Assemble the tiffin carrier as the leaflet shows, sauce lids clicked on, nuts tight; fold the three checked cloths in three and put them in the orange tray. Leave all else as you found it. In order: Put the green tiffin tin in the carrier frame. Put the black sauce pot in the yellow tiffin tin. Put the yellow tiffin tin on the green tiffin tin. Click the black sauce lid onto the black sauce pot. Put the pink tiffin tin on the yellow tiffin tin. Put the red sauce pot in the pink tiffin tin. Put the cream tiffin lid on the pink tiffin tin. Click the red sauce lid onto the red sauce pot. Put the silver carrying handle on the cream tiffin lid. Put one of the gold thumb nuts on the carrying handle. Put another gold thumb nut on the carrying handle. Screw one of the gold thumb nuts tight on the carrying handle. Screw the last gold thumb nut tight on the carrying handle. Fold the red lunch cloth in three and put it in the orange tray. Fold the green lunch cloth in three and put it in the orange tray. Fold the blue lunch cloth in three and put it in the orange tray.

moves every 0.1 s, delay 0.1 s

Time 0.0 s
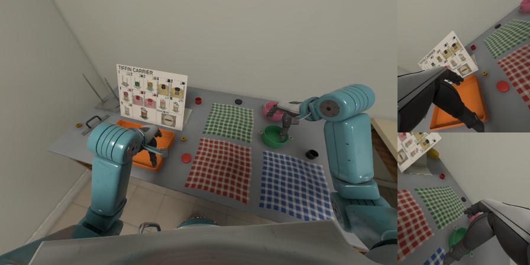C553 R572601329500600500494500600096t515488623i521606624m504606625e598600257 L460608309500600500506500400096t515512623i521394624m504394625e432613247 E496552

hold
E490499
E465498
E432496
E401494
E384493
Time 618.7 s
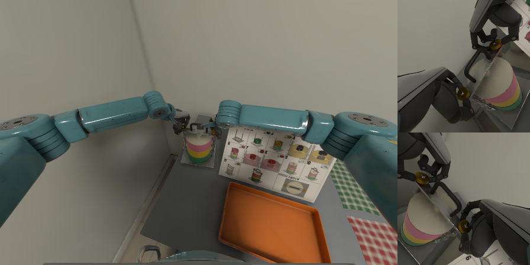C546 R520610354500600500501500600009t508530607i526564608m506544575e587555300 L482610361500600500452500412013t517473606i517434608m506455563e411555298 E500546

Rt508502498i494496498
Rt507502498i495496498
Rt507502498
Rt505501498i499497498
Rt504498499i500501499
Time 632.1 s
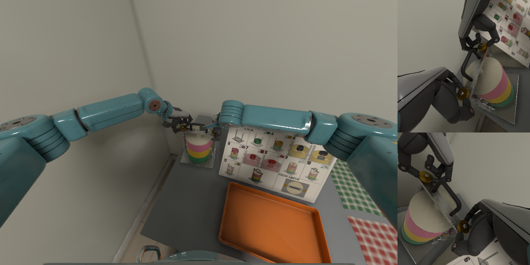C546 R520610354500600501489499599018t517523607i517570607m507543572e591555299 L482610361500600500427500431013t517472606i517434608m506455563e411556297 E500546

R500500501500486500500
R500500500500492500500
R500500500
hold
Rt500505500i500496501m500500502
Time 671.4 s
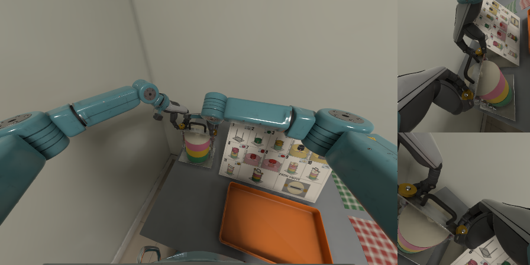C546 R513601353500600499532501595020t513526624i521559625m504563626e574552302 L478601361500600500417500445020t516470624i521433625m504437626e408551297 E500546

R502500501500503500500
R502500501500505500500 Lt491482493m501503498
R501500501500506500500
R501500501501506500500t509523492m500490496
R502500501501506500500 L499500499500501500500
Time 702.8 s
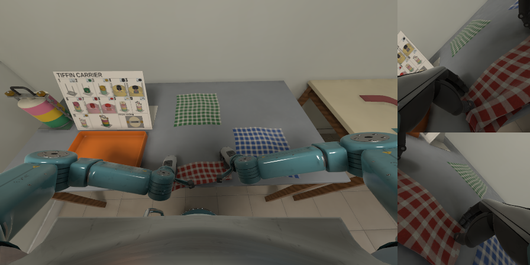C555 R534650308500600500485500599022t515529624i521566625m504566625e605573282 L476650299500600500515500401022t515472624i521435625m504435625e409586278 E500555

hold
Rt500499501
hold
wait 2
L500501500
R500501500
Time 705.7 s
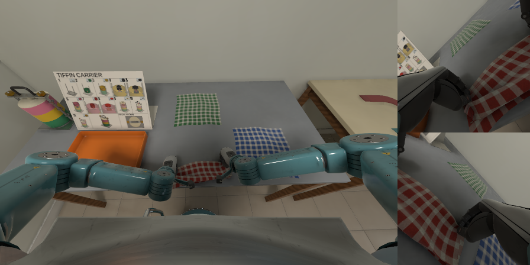C555 R533650308500600501485499599000t516544622i520557625m504556624e605574282 L476650299500600501515501401000t516457622i521446624m505445624e409586278 E500555

R501503498t503522489i500482492 Lt503478489i499516493
L500502498
Rm500492496 Lm501508497
L499502499m501508497
L499503500i499515493
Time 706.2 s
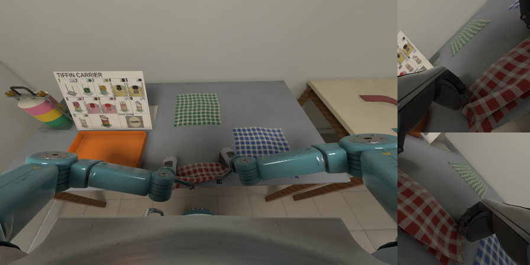C555 R533650308500600501485499599000t517546621i524556624m504555624e605574281 L476650299500600501515501401000t516454621i521448623m504446624e409586277 E500555

Lt503480490
Lm500508496
Lm500509496
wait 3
Lt503479490
hold
R501501499 L499502499
R501498499 L499499499i497515493
R501494499 L499494500
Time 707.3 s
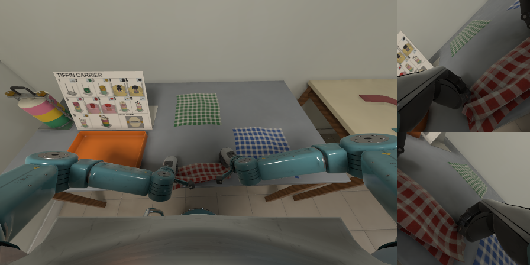C555 R532652311500600500483500599000t517546621i524556624m504554624e604576286 L475652302500600500517501401000t516454621i523448624m504446624e408588279 E500555

R500489500 L499488501
R500485500500501500500 L499485502500501500500i500518492
R500483499500502500500t503520490 L499484502m501509496
R500484498499503499500 L499484503500502500500
R500484499 L500484503499503500500t504479489
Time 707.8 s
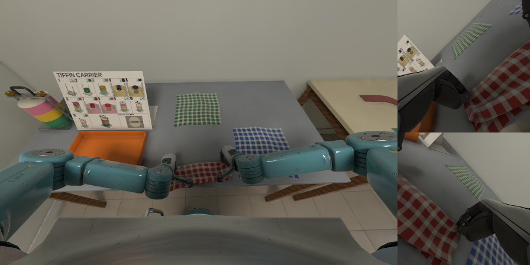C555 R534643307500600500487500599000t516547621i524555624m504554624e607572282 L476644299500600500514500401000t515454621i518446625m504446625e407584278 E500555

R500484499500502500500t503520490i496483493e501492504 L500484502t504478489m501509495e496490506
R501485498500503500500 L499484502500502500500e496490506
R501486498m501493497 L499485502500502500500
R500488499500502500500t503521489i496483492 L499488502500502500500i502519491m501510495
R500492500m500492497 L500492502
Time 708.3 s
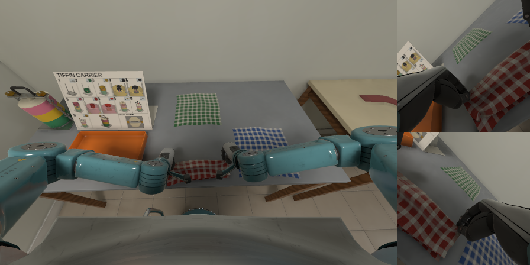C555 R534635306500600499491501600000t516547621i524555625m505553624e607568283 L476635301500600500510500400000t515454622i518446625m503446625e405580281 E500555

hold
Ri499482492 L500499500
Rt505522489
hold
Ri493486493m501492496
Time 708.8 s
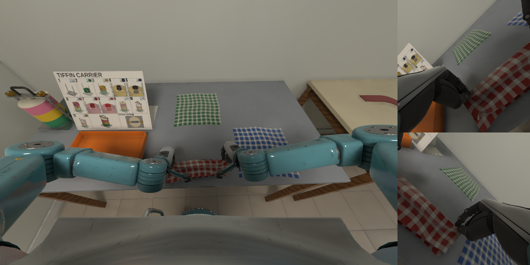C555 R534634306500600499492501600000t516548621i528552624m503553624e607568283 L476634301500600500509500400000t515454621i520447625m503446625e405579281 E500555

hold
hold
Ri494484493
Rt504521489i495484492
Ri497483492
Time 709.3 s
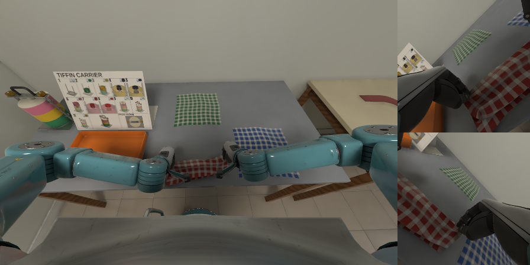C555 R534634306500600499492501600000t513548621i520554625m503553624e607568283 L476634301500600500509500400000t515454621i520447625m503447625e405579281 E500555

R501500500
hold
hold
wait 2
R500497500 L500497501
R500494501 L500494502
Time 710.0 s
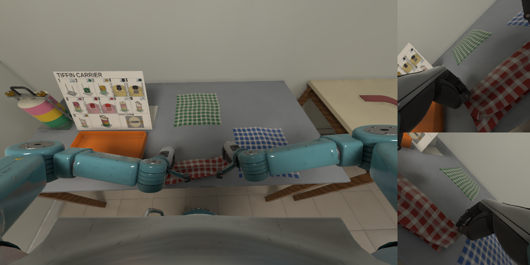C555 R534634306500600499492501600000t514548621i524553625m503554625e608568283 L476634301500600500509500400000t515453621i520447625m503447625e405579281 E500555

R500490501 L500489504
R500486501 L499486505
R500483502 L499482506
R500481504 L499480506
R500480504e501487506 L499480508e499487508
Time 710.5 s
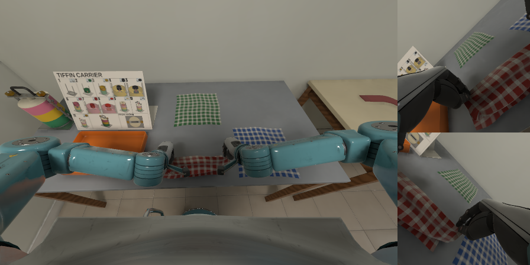C555 R534627307500600500492500600000t514548621i524553625m503554625e608565284 L476627303500600500509500400000t515453621i520447625m503447625e404576283 E500555

R500480505 L499481509500501500500
R500481506500502500500 L499481511500502500500
R500482508500504500500 L499481512500503500500
R500482509500504499500 L500482514500504500500
R500483509499503499500 L500483514500504500500
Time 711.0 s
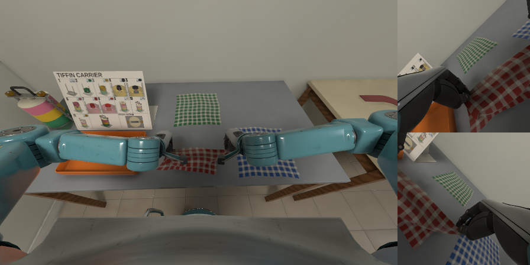C555 R534617310500600500495500600000t515548621i524553625m503554625e608560287 L475616309500600500505500400000t515453621i520447625m503447625e403570286 E500555

R500484509500503500500 L499485513500503500500
R500486508500503500500 L499487511500502500500
R500490506500502500500 L499490508500502500500
R500493504500502500500 L500493505
R500496502 L500496503
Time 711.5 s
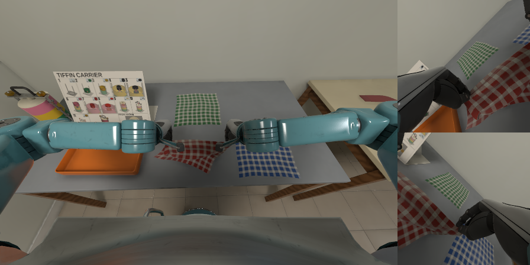C555 R534610314500600499500501600000t515548621i524553625m503554625e607556289 L475610314500600499500499400000t515453621i520447625m503447625e401565287 E500555

hold
hold
hold
hold
hold
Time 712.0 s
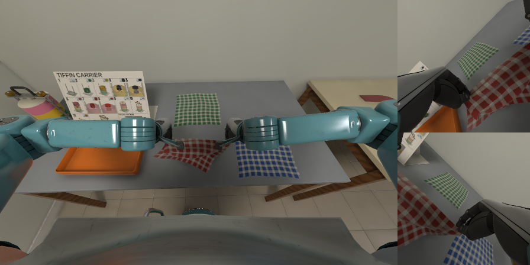C555 R534609314500600499501501600000t515548621i524553625m503554625e607556289 L475609315500600499500499400000t515453621i520447625m503447625e401564288 E500555

hold
hold
hold
R501502502 L500503501
R500505505 L500506501
R500509508e499500501 L500510502
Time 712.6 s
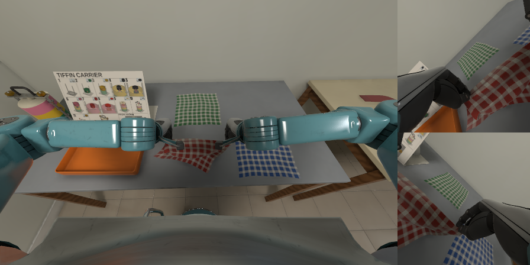C555 R534609315500600499501501600000t515548621i524553625m503554625e607556289 L475609315500600499500499400000t515453621i520447625m503447625e401564288 E500555

R499511510 L499513503
R499513513 L499516504e500503498
R499516514 L500517504
R499517515 L500518505
R499516515 L500518504
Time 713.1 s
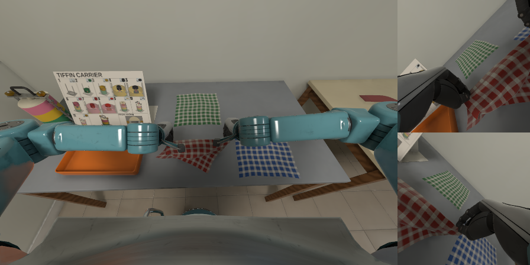C555 R533616321500600499501501600000t515548621i524553625m503554625e605558289 L475617317500600499500499400000t515453621i520447625m503447625e402567286 E500555

R499516515 L500518505
R499516514 L500518506
R499516515 L500517507
R499516515 L501516509
R500515515500499500500 L501516510500498500500
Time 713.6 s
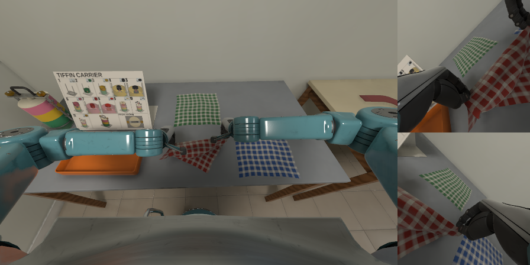C555 R533625329501600499501501600000t515548621i524553625m503554625e603562290 L475627320500600499500499400000t515453621i520447625m503447625e403571285 E500555

R500515515501498500500e496502502 L501515511500497500500
R501515515501497500500 L501514511500497500500
R501515516500497500500 L501514512500497500500e507503503
R501515516500497500500 L501514513e508502503
R501515516 L502514513501498500500e508503503
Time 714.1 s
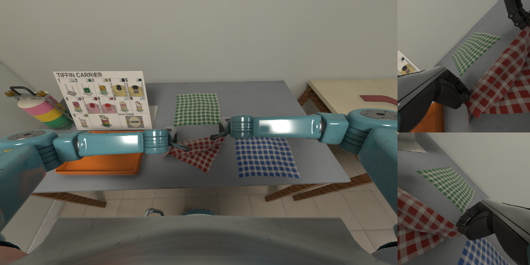C555 R533632336501600499497501600000t515548621i524553625m503554625e601563291 L476634325500600499505499400000t515453621i520447625m503447625e406573285 E500555

R501516515500498500500 L501514512500497500500
R502516515500497500500 L501514512500497500500
R501515516501497500500 L501513513
R501515516501497500500 L501514512501498500500
R502515516500497500500 L501514512500497500500
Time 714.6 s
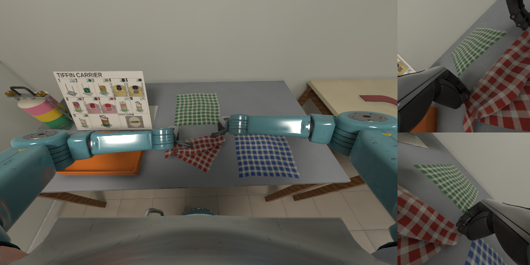C555 R533641345501600499492501600000t514548621i524553625m503554625e597566291 L477641332500600499509499400000t515453621i520447625m503447625e410576287 E500555

R502515515 L501514512500497500500
R501514514500498501500 L501512511500498500500
R501512512500498501500 L501511509500498500500
R501508509501498500500 L501508507
R501506506 L500506505
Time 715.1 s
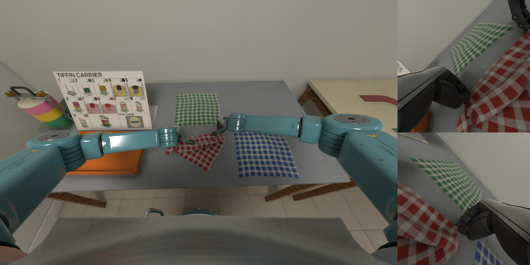C555 R534648352500600499488501599000t514548621i524553625m503554625e593569292 L477648338500600499513499401000t515453621i520447625m503447625e415579287 E500555

hold
R500501501500500500500 L500501501
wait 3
Rt504518491i496486493m501492496 Lt503482491i499516492m502508496
Rt502503497i497496497m501500498 Lt502496498i500505497m501500499
Rt501486502i498507500m501509500 Lt500513502i501492500m501491500
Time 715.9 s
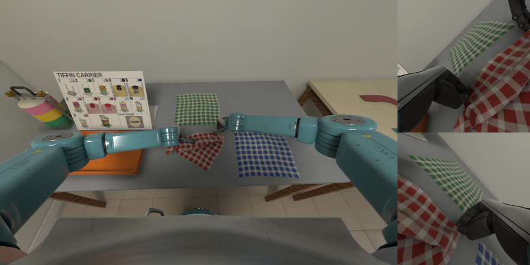C555 R534650354500600499487501599000t514548621i523553625m503554625e592569292 L477650339500600499514499401000t515453621i520447625m504446625e416579288 E500555

Rt501480503i499512501m501511501 Lt499519503i501488500m500488500
Rt502478504i498512501m501510501 Lt499520503m500488501
Rt501488502i499507501m500505501 Lt500511502m500494501
Rt500496501
Ri500499500
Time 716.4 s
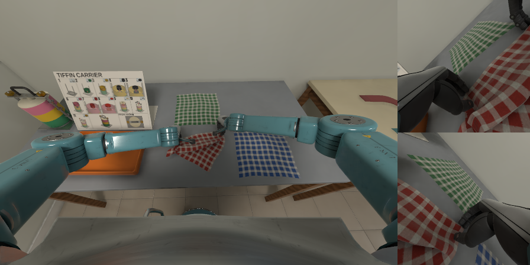C555 R534650354501600499487501599024t515527624i521566625m504566626e592569292 L477650339500600499514499401023t515472624i522435625m504434625e416579287 E500555

R499498500t500501500 L500499500m500501500
R499493500 L500497500
R500487499e504490503 L499493500
R499481498 L499490499t500499500
R497480493 L499487499
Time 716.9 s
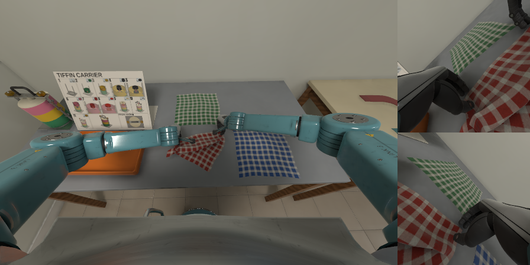C555 R534647354500600500487500599023t515527625i521565626m504566626e593567293 L477648339500600499513499401024t515473625i522434625m504435626e415579288 E500555

R494483484 L498485498
R491488477 L496485496
R489494473 L493488493e489492500
R487499471 L491492490
R487500471e500504498 L489497488
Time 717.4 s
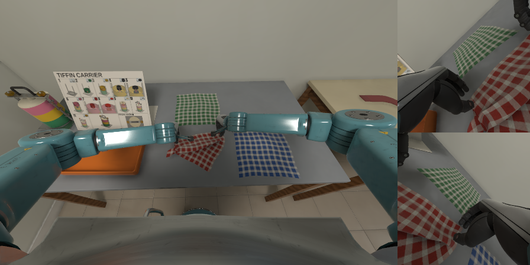C555 R530639343500600500487500599023t515528625i521565626m504566626e597566292 L475641337500600499514499401023t515472625i522434625m504435626e410575288 E500555

R488500471e499503499 L489499488
R488500470 L488499487
R487500470 L489500488500500500500
R487499471 L490501489500501500500
R488500471 L492501491500503500500
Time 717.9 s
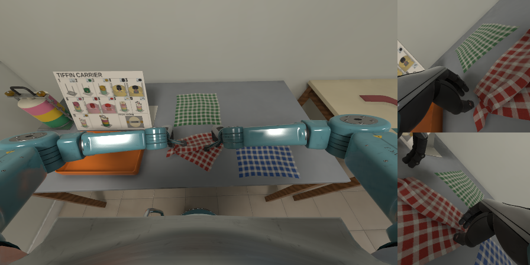C555 R524639329500600500487500599023t515528625i521565626m504566626e596568291 L469640331500600499514499401023t515472625i522434625m504435626e405574284 E500555

R488500471e493507500 L494501494500506500500
R488500472499501500500 L497502496500507500500
R489500475500503500500 L497502497500507500500
R491502479500507500500 L498502497500507500500
R493504482500511500500 L497503497500507500500
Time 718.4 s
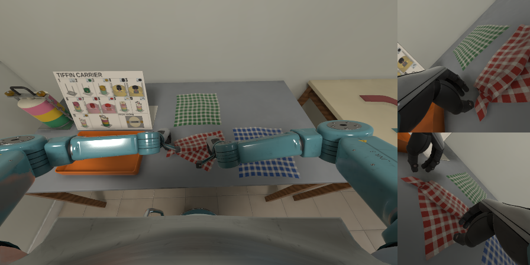C555 R518639315500600500489501599023t515528625i521565626m504566626e592573290 L467641328500600499504499400023t515472625i522434625m504435626e400573281 E500555

R494505485500513500500 L498503497501508500500
R494506486500513500500 L498503497501508500500
R495507488500513500500e483513497 L498503497500507500500
R497507490500514500500e484511497 L498503498500507500500
R497506493500513500500 L499502499500507500500
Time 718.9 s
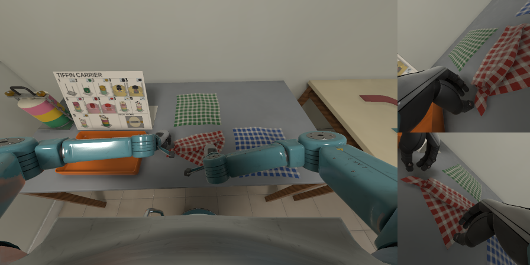C555 R514642306500600500513500599023t515528625i521565626m504566626e582582288 L465642326500600500489500401023t515472625i522434625m504435626e396572279 E500555

R497505493500511500500 L499502498500506500500
R498504495500509500500 L499502498500505500500
R499503496500507500500 L499502499500504500500
R499502498500504500500
hold
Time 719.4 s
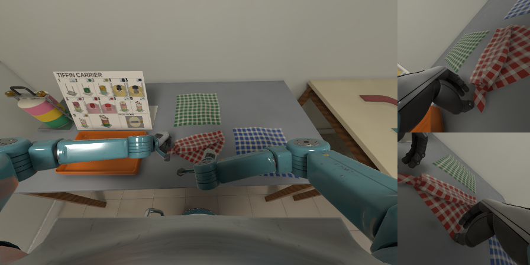C555 R513644303500600500531501595023t515528625i521565626m504566626e578587286 L465644326500600501479500402023t515472625i522434625m504435626e394571278 E500555

hold
hold
R500501500 L500501498
R501502500 L501502496500499499500
R501504501501500499500 L503503495500498499500
R501505502 L503504494500497500500e504503502
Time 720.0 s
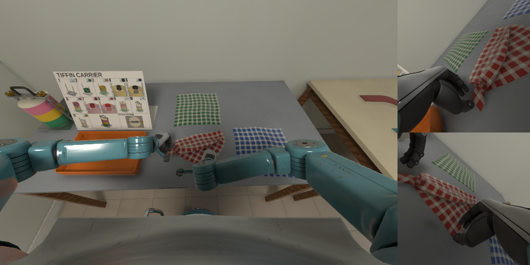C555 R513645303500600500531501595023t515528625i521565626m504566626e578587286 L465644325500600500480500402023t515472625i522434625m504435626e394571277 E500555

R501506501 L504505493500497500500
R501506501500501500500 L503505493500497500500
R501505501 L503507494499498500500
R500505500 L502508496
R500505500 L501507498500499500500
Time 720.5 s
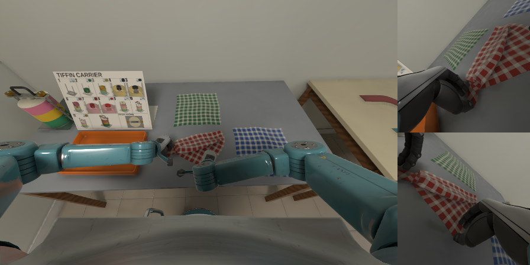C555 R513647304500600500532499595023t515528625i521565626m504566626e577588285 L467647321501600500485500401023t515472625i522434625m504435626e396573277 E500555

R500503500 L500505499
R500501500 L500503500
hold
hold
hold
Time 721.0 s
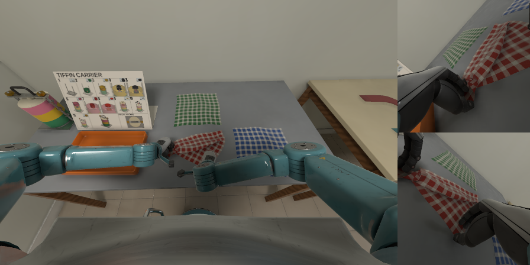C555 R513649304500600500532499595023t515528625i521565626m504566626e577588284 L467649321501600500486500401023t515472625i522434625m504435626e397575277 E500555

hold
R500501500 L500501500
hold
R500502500 L500502500
R500502500 L500502500
R500502500 L500502500
R500502500 L500502500
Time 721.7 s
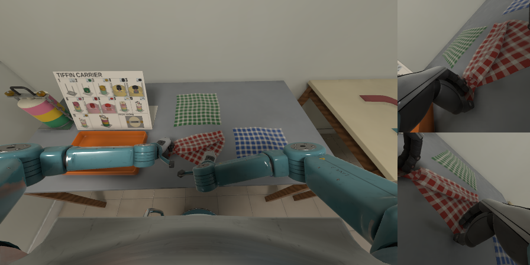C555 R513650304500600500532499595023t515528625i521565626m504566626e577588284 L467650321501600500486500401023t515472625i522434625m504435626e397575277 E500555

R500502500 L500502500
R500502500 L500502500
R500500500 L500500500i499500501
Rt500501500 Lm500499500
hold
Rm500499499
hold
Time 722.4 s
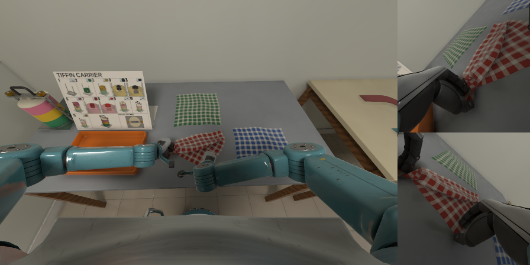C555 R513650304500600500532499595022t515528625i521565626m504566625e577588284 L467650321501600500486500401023t515472625i521435626m504434625e397575277 E500555

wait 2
Rm500501501
R500501500 L500502500i501500500
R500502500
R500503500
Rt500499500 L500503499i500499500
hold
Rt500501500i500499500m500499500 Lt500498500i500501500
Rt501505499i500497499m500498499 Lt500494498i500503499m500502499
Rt501510498i500494499m500497499 Lt501490497i500506498m500503499
Rt502518495i500489497m500495498 Lt502483495i499510497m500505498
Rt502523492i500486496m500493498 Lt502479493i499514496m500507498
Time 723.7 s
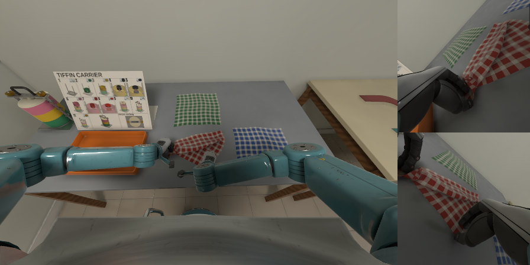C555 R512652307500600500530500595013t515534623i521561625m504563625e576591289 L465652324501600500487500401012t516465623i521439624m504436624e396578278 E500555

Rt502516494m500494498 Lt502482493i499512496m500506498
R500502500t501508497i500494498m500497499 L500501500t501489496m500505499
Rt500504499i499496499m500499500 L500502500t499514505i501492503m500497503
R500500500t500502500i499497499m500500501 L500500500i501491503m500495503
Rm500499501 Li501490504
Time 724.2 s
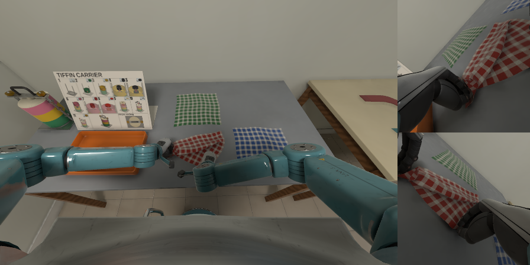C555 R513651304500600501532499595000t516543621i521557624m504558623e577589284 L467651321501600500486500401000t516455621i521445623m504443623e397576277 E500555

Rt501503499i500496499 Lt500508502i501491503m500496502
Ri500495499m500498500 Lt500506501m500497501
Rt501504499 Li500493502
Rt500501500i500497499m500499500 Lt500504500
Rt500499501i500499500m500501500 Lt500500499i500494501
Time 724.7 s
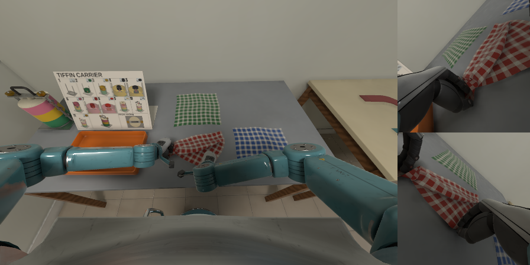C555 R512652308500600501530499595000t516542622i521556624m504557624e576591289 L465652324501600500487500401017t515469625i521438626m504437626e396577278 E500555

Rt500498501 Lt500499500m500501500
Rt500500501 Lt500498500i500501500
R500502500t500501500i500499500m500499500 Lt500494499i500507499m500502499
Lt500497500i500503500m500502500
Rt501500500 Lt500494498i500505498m500503499
R500503500t500499500i500501500 Lt501493498i500504498m500503499
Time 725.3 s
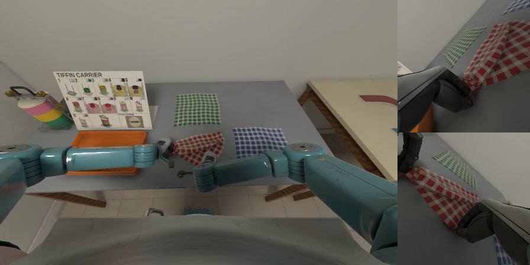C555 R513650304500600501532499595000t515541623i521555624m504557624e577589284 L467650321501600501486501401011t515466624i521441625m504439625e397576277 E500555

Rt500498501m500501501 Lt500495499
Rt500498501 Li500502500
Ri500501501
R500502500t501500500i500499500m500500501 L500502500t500496499i500502500m500502500
Rt501506498i500495499m500498500 Lt501491497i499506498m500504499
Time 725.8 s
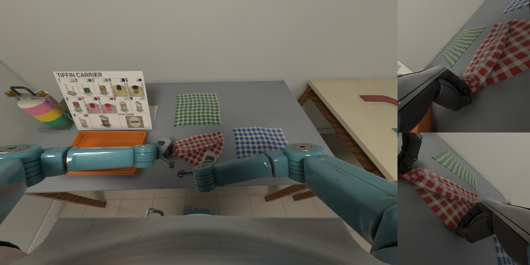C555 R512652308500600501530499595001t515541623i521556624m504557625e576591289 L465652324501600500487500401002t516461623i521445624m504442624e396578278 E500555

Rt501511496i500492498m500496499 Lt501492497
Ri500493498 Lt501496499i500504499m500502500
Rt502515494i499490496m500496498 L499503500t501493498i500506498m500502500
Rt503525488i498484492m501493496 Lt502488495i500509497m500503499
Rt503526487i498483492m501493496 Lt502482492i499512495m500506498
L500502499t503477489i499516493m500507497
